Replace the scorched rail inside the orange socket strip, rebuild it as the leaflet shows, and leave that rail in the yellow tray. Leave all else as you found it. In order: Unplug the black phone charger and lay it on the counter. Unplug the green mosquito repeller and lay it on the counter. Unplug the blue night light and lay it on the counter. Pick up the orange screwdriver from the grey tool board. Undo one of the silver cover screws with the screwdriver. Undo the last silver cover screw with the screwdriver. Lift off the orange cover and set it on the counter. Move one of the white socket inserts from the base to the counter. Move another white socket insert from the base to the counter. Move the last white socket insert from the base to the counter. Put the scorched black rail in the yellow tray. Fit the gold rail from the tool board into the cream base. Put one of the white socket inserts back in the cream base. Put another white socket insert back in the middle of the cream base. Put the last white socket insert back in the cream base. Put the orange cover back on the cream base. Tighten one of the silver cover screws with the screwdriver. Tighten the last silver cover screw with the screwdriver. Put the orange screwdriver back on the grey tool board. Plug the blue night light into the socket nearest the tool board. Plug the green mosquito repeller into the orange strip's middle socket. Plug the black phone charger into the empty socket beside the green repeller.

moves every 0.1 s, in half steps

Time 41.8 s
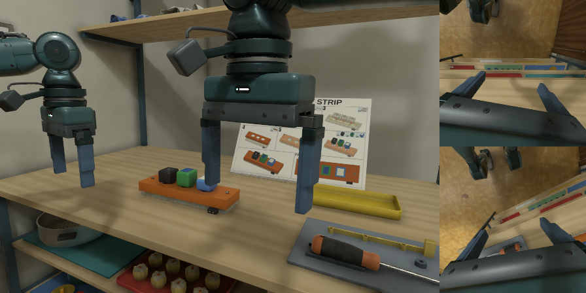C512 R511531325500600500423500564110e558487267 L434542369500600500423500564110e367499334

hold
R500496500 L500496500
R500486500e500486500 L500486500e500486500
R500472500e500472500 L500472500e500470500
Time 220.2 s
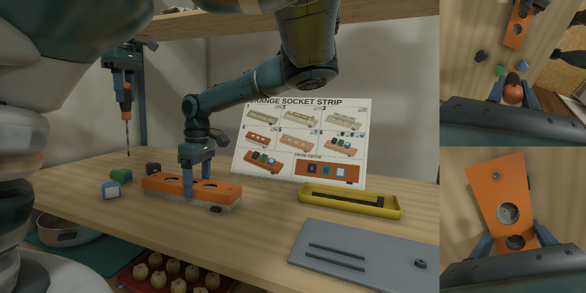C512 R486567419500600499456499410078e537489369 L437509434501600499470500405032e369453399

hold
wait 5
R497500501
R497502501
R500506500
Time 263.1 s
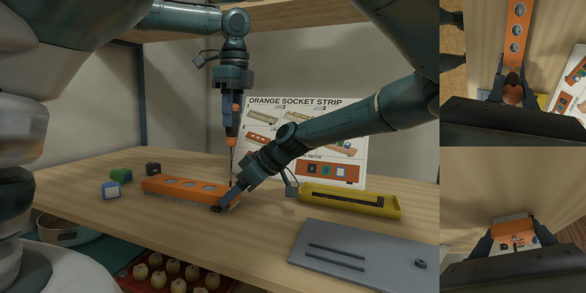C512 R507568409439574530456500410078e572497332 L508522408498600500541500591032e434460397

L500500500500382500500
L497500501500384500500e496494500
L497500501500384500500
L500498500500382500500
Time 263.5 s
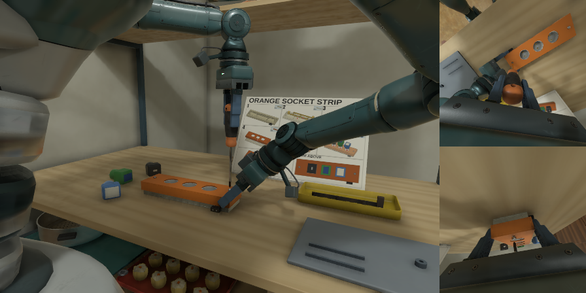C512 R507568409439574530456500410078e572497332 L507522408499600499457500590032e434460397

L500498500500384500500e496492500
L500500500500382500500
L500500500501384498500
L499500497500384500500e495494502
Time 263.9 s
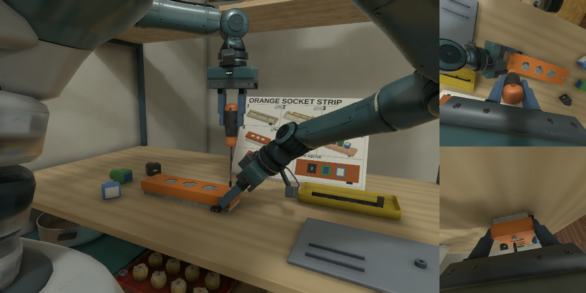C512 R507568409439574530456500410078e572497332 L508522408500600498404501527032e433459397

L498500499500382500500
L501500498500384500500e500488500
L501500498500384500500
L501500498502390501500
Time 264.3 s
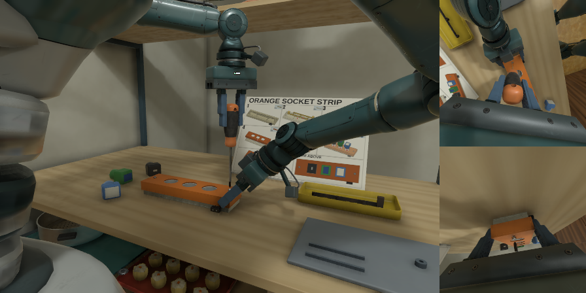C512 R507568409439574530456500410078e572497332 L507522407501600498417500444032e433457397

L500510500502430501500
L500516500500482500500
L500514500500544500500e500506500
L499506502500592500500e500506500
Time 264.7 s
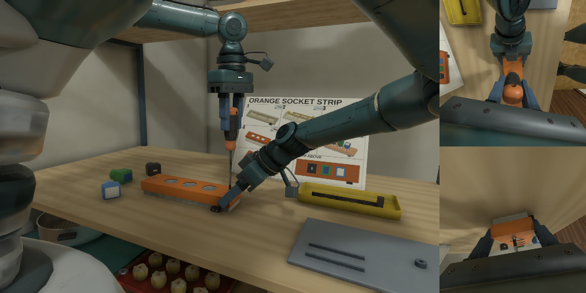C512 R507568409439574530456500410078e572497332 L507524407501600499428500431032e433458397

L499504502500616500500
L499504502500620500500
L501504503500620500500e507508499
L501504503500620500500
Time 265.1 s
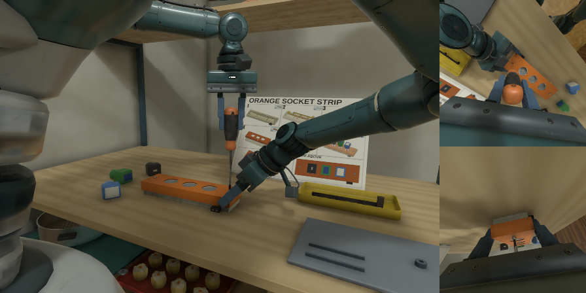C512 R507568409439574530456500410078e572497332 L507524407500600498400500509032e433460397

L501504503500620500500
L501504503500620500500e501502498
L502504501500622500500
L502504501500620500500
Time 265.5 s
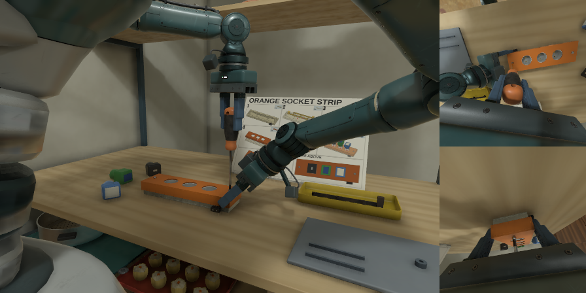C512 R507568409439574530456500410078e571497332 L508524408499600499443500582032e434460397

L502504501500622500500
L502504501498620499500e498504499
L502504501498620499500
L502504501500622500500
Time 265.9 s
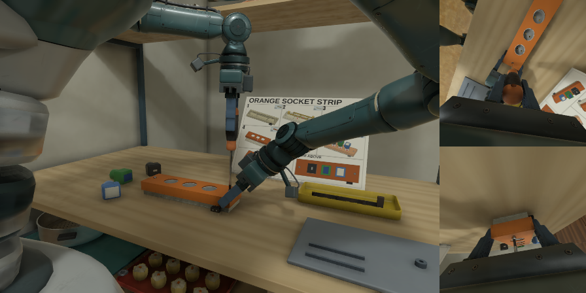C512 R507568409439574530456500410078e572497332 L508524408498600500527501596032e435462396

L501504498500620500500e497500501
L501504498500620500500
L500504500498620499500
L500504500498620499500e492504503
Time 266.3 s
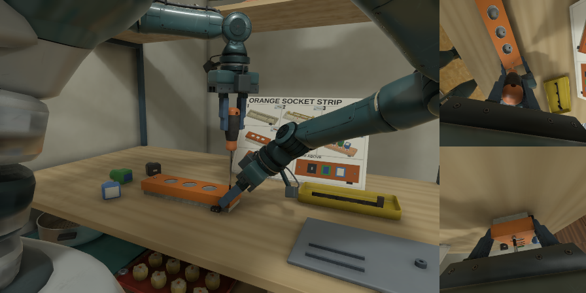C512 R507568409439574530456500410078e572497332 L508524407498600502591501541032e434462397

L500504500498620499500
L501504498498620499500
L501504498498620499500e492504503
L500504500498614499500
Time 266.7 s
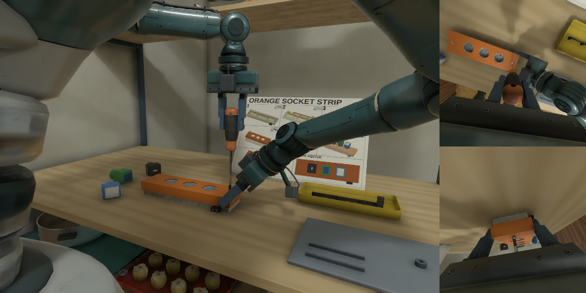C512 R507568409439574530456500410078e572497332 L508524407500600502590501456032e433463397

L500504500498572499500
hold
hold
hold
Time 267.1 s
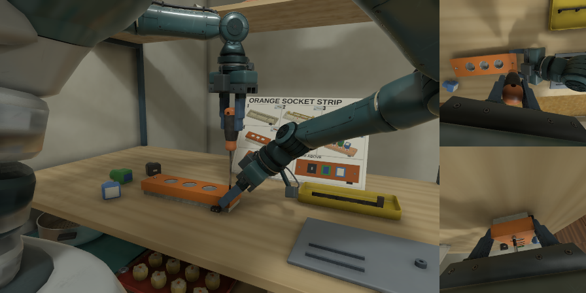C512 R507568409439574530456500410078e571497332 L508524407501600501572501430032e433463397

L501494498500490500500
L501486498500474500500
L500484500500438500500e501484498
L499492502500404500500e505488498
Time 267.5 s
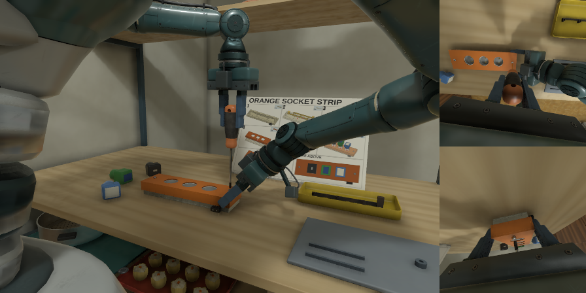C512 R506568409439574530456500410078e572497332 L508522407500600501586500448032e433461397

L501498503500388500500e503494497
L502500501501384498500
L500500500502382501500
L499500502500384500500e505496498
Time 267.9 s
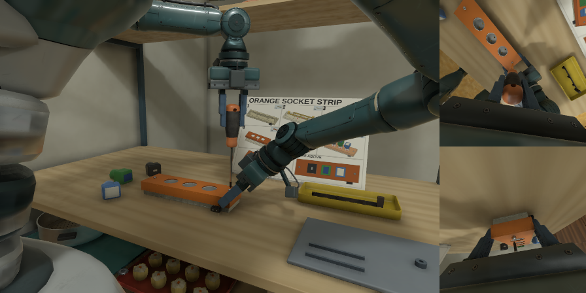C512 R507568409439574530456500410078e572497332 L508522407499600502596500529032e434461397

L499500502500382500500
L499498502500384500500
L500500500500384500500e501496498
L500500500500384500500
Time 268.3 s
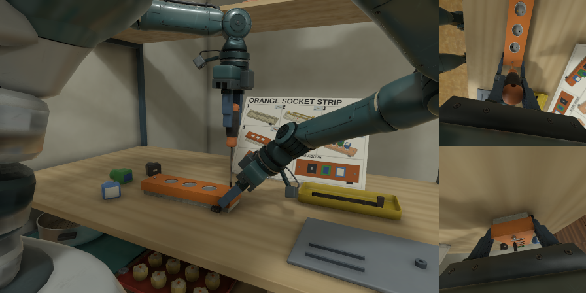C512 R507568409439574530456500410078e572497332 L508522408498600500541501591032e434460397

L497500501500382500500
L497498501500384500500e497496501
L497500501500382500500
L500498500502382501500e498490499
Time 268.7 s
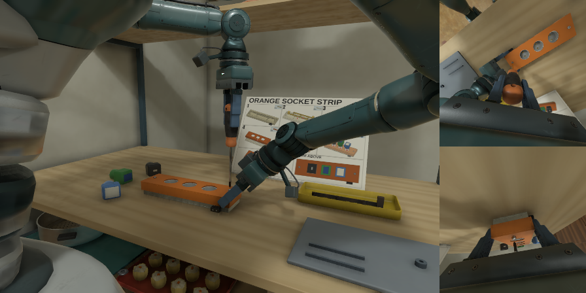C512 R507568409439574530456500410078e572497332 L507522408499600499458501591032e434460397

L500500500500382500500
L500500500500384500500e496490500
L498500499500384500500
L500498500502384501500
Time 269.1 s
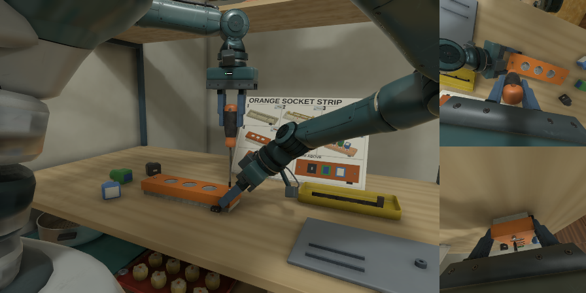C512 R507568409439574530456500410078e572497332 L507522408500600498403500526032e433458397

L501500498501384498500e495490502
L501500498501382498500
L498498499500382500500
L501500498500390500500e503490499
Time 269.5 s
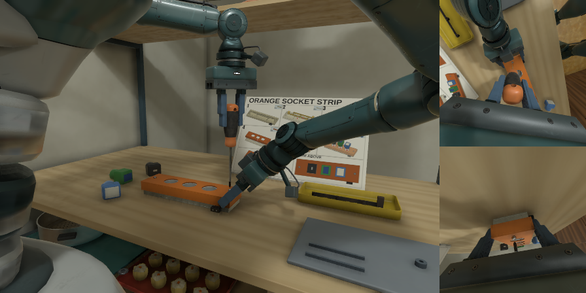C512 R507568409439574530456500410078e572497332 L507522407501600499417500444032e433456397

L501510498500432500500
L500518500500482500500
L500514500500544500500
L500506500500592500500
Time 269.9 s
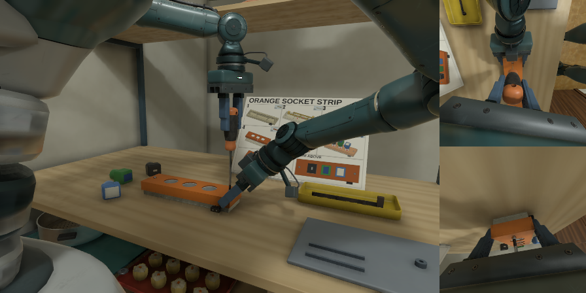C512 R507568409439574530456500410078e572497332 L507524407501600499427500431032e433457397

L499504502500614500500e502512501
L499504502500620500500
L501504503500620500500e507508499
L501504503500620500500
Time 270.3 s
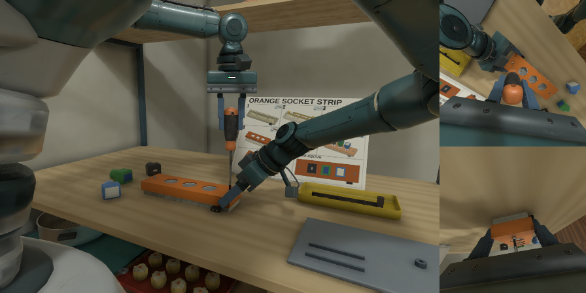C512 R507568409439574530456500410078e571497332 L507524407500600498400500509032e433459397

L501504503500620500500
L502504501500620500500e505506498
L502504501500620500500
L502504501500620500500
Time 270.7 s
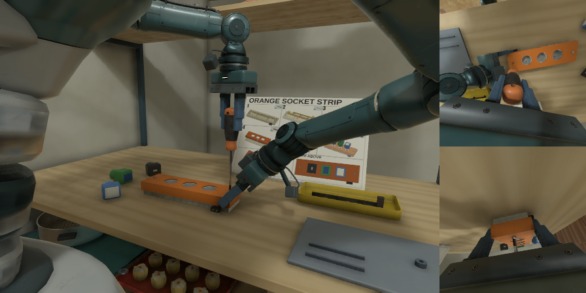C512 R507568409439574530456500410078e572497332 L508524407498600499443500582032e434460396

L501504503500620500500e498504499
L502504501498620499500
L502504501500620500500
L503504499500620500500e500502500
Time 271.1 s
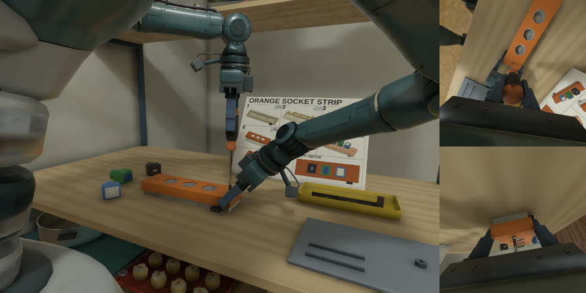C512 R507568409439574530456500410078e572497332 L508524408498600500527501596032e435461396

L500504500498620499500
L500504500498620499500
L501504498498622499500e495504502
L501504498498620499500
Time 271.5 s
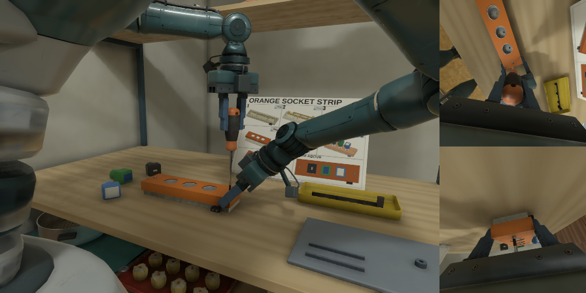C512 R507568409439574530456500410078e571497332 L508524407498600501591501541032e434462397

L501504498498620499500
Re502500501 L501504498498620499500e492502503
L498504499498620499500
L498504499498614499500
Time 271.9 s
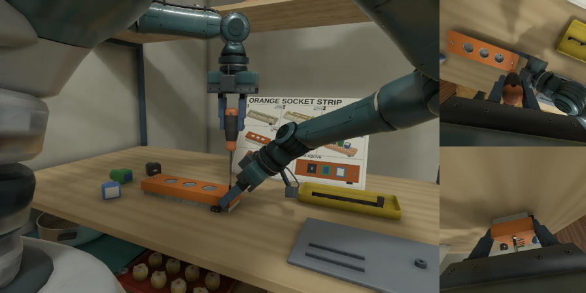C512 R507568409439574530456500410078e572497332 L508524407500600502590501456032e433462397

L500504500498572499500
hold
L501504498500504500500
hold
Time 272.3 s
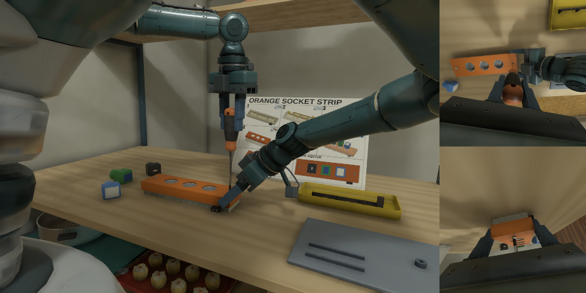C512 R507568409439574530456500410078e572497332 L508524407501600502572501430032e433463397

hold
L500494500498490499500
L500484500498474499500
L500484500500438500500e501484498
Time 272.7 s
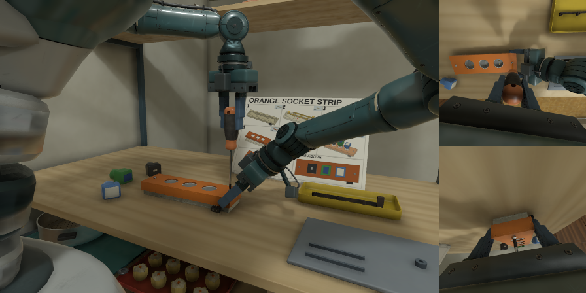C512 R507568409439573530456500410078e572497332 L508523407501600501577500436032e432462398

L499494502500404500500e505488498
L501500503500388500500
L502500501500384500500
L500498500500382500500e505496498
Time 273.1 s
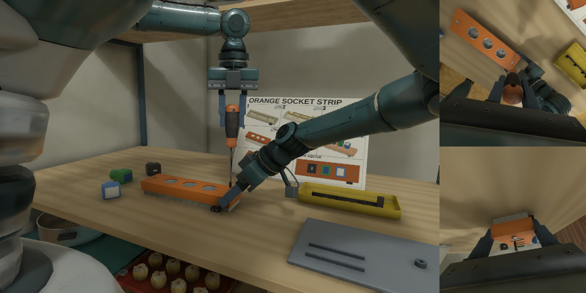C512 R506568409439573530456500410078e572497332 L508522407500600501600500508032e433461397

L499500502500384500500
L499500502502384501500e503494497
L500500500502382501500
L500498500500382500500e501492498
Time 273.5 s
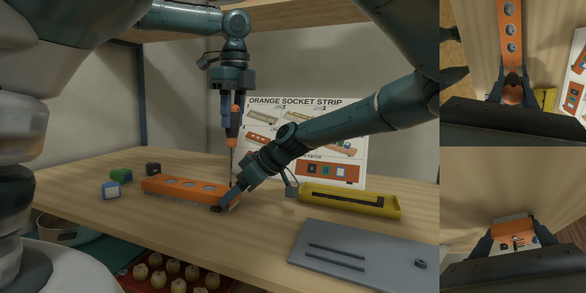C512 R506568409439574530456500410078e572497332 L508522407498600501559500581032e434460396

L499498502500384500500
L499500502500384500500
L500500500501382498500e497492501
L498500499501382498500
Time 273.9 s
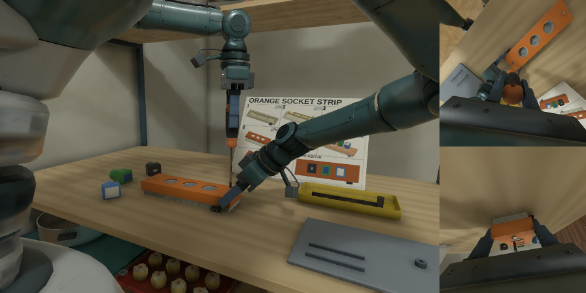C512 R507568409439574530456500410078e572497332 L508522408499600499478501597032e434459396

L497498501500382500500
L498500499500384500500e497496501
L500500500500382500500
L500500500500384500500e496492500
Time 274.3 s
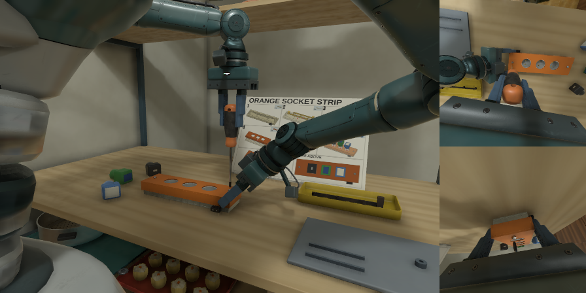C512 R507568409439574530456500410078e572497332 L507522408499600499412500547032e434458397

L500500500500382500500
L500498500500384500500e496488500
L499498497501384498500
L500500500501384498500
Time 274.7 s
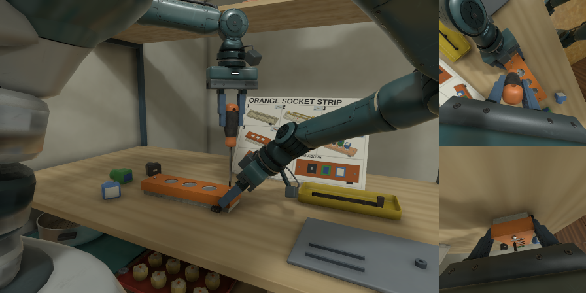C512 R507568409439574530456500410078e572497332 L507522407501600499407501464032e433456397

L500502500500390500500e501488498
L500510500500430500500
L501516498500480500500
L498514499500544500500
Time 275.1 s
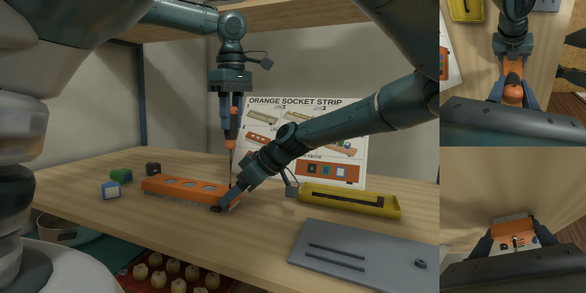C512 R507568409439574530456500410078e572497332 L507524407502600499437500423032e433455397

L500506500500592500500
L499504502500614500500e502510501
L501504503500620500500
L501504503500622500500
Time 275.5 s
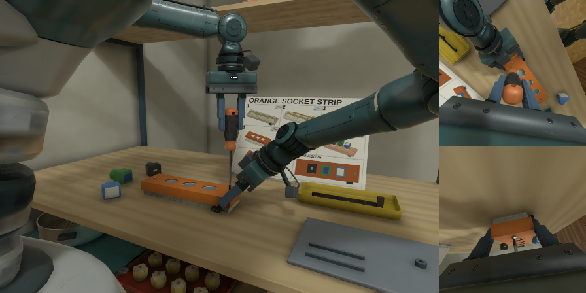C512 R507568409439574530456500410078e572497332 L507524407501600498401501487032e433458397

L502504501500622500500e505510498
L502504501500620500500
L502504501500620500500
L502504501500620500500e501504498
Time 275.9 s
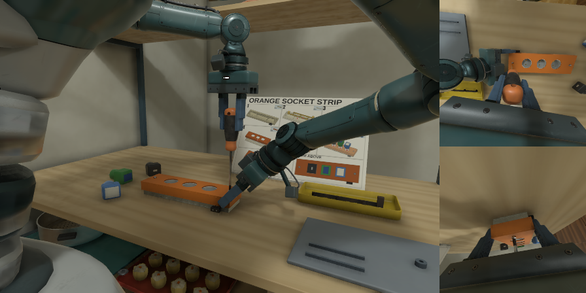C512 R507568409439574530456500410078e572497332 L508524407499600498427500568032e434460397

L501504503500620500500
L502504501500622500500
L502504501500620500500e498504499
L502504501500620500500
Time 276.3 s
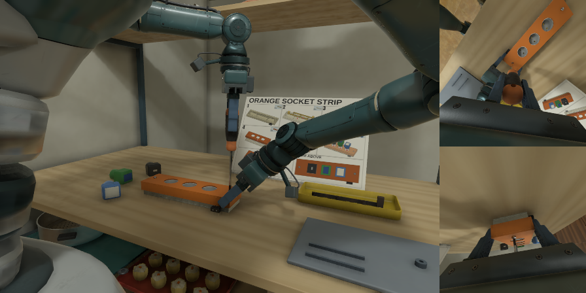C512 R507568409439574530456500410078e572497332 L508524408498600500505501600032e435460396

L502504501500620500500
L502504501500620500500e497504501
L500504500498622499500
L501504498498620499500
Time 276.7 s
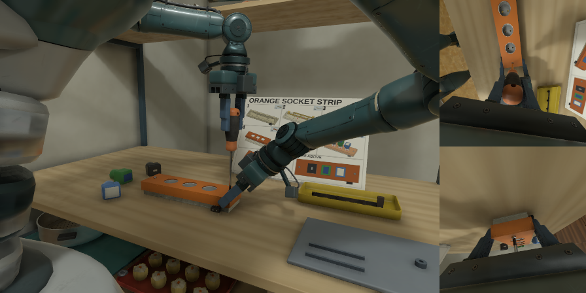C512 R507568409439574530456500410078e572497332 L508524408498600501580501560032e434461396

L501504498498620499500e495500502
L501504498498620499500
L501504498498620499500
L501504498498620499500e492506503
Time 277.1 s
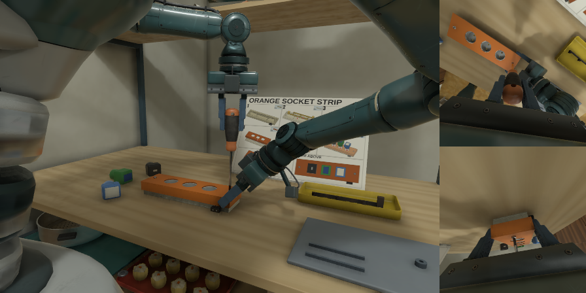C512 R507568409439574530456500410078e572497332 L508524407499600502597501477032e434462397

L498504499498614499500
L498504499498572499500
hold
hold
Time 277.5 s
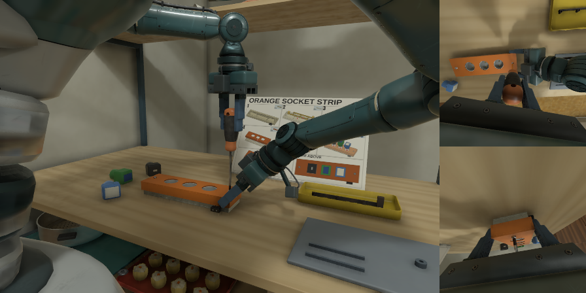C512 R507568409439574530456500410078e572497332 L508524407501600502572501431032e432462398

hold
L500494500500492500500
L500484500500476500500
L502484501500438500500e503484497
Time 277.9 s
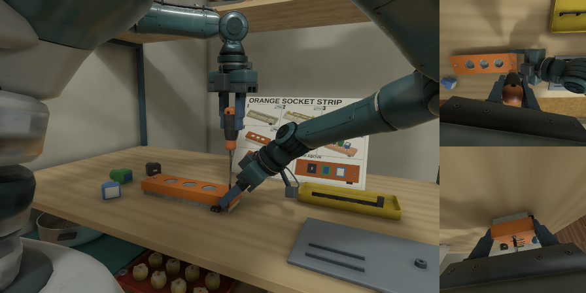C512 R507568409439574530456500410078e572497332 L508523407501600502577501436032e432462398

L502494501500402500500
L502500501500386500500
L500500500500384500500e503494497
L500500500500384500500
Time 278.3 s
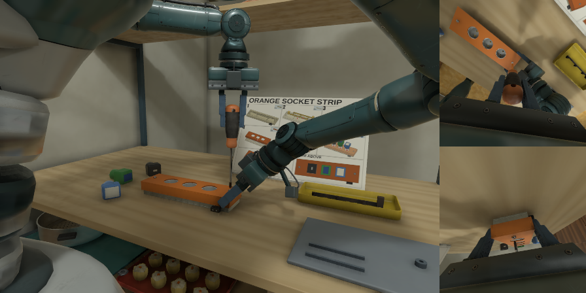C512 R506568409439574530456500410078e572497332 L508522407499600501600501508032e434460397

L499498502500384500500
L499498502500384500500
L499500502502384501500e503492497
L500500500502382501500
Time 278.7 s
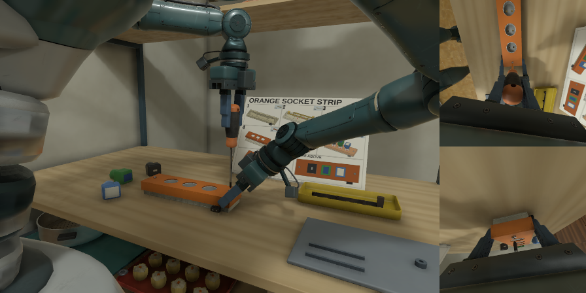C512 R506568409439574530456500410078e572497332 L508522408498600500559501580032e434460396

L500498500501382498500
L500500500501384498500e496494500
L497500501500384500500
L499500502500382500500
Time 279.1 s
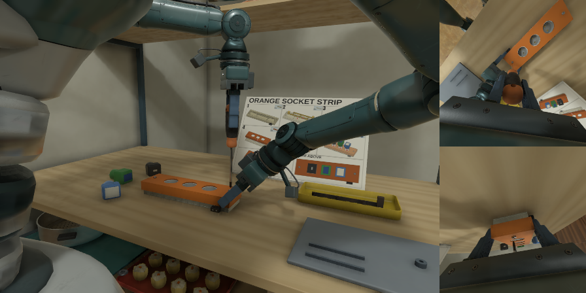C512 R506568409439574530456500410078e572497332 L508522408498600500478500597032e434459396

L500500500500382500500e498492499
L498500499500384500500
L498498499500384500500
L500500500501384498500e495492502
